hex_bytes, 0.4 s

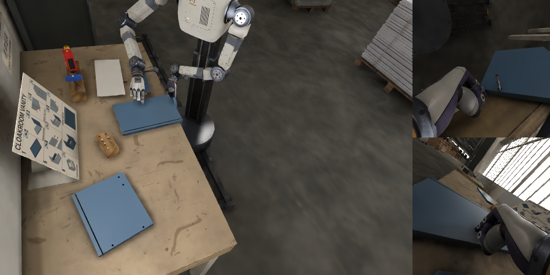R -201 1013 1047, 8 88 -47, 14 -48 -87, 0, tips 21 44 80, 22 47 124, 6 44 75, -10 41 66, -23 39 60. L -84 1148 1232, -53 12 -84, -36 -93 10, 0, tips 21 -43 80, 18 -41 122, 6 -44 75, -10 -40 66, -22 -39 60. Base. Camera 1888, 13 76 63, 99 -16 0

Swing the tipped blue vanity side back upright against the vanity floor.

800800800800800800FFF80080080080580E7F8800800800800800800800800800800800800800800800FFF8008008007EF7B9800800800800800800800800800800800800800
